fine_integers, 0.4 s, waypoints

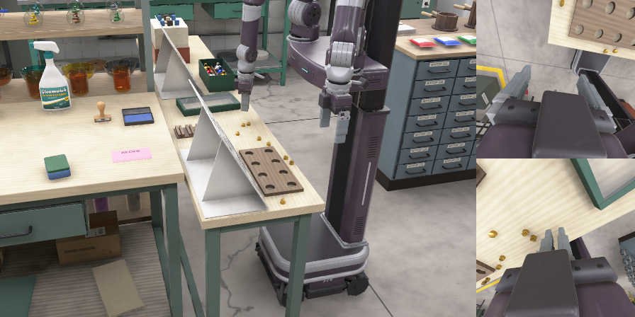R 318 -104 50, 0 -1 -100, -39 -92 1, 13. L 239 500 225, 0 0 -100, 0 -100 0, 94. Base. Camera 847 1645 841, -24 -84 -49, -96 26 2
31845,-10409,4956,30725,-6199,10,1283,23896,49966,22534,31396,-1,-27,9400,0,0,0

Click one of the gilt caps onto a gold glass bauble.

31801,-8667,4991,28651,-12825,-34,1283,23902,49962,22535,31397,-1,-23,9400,-3,3,1
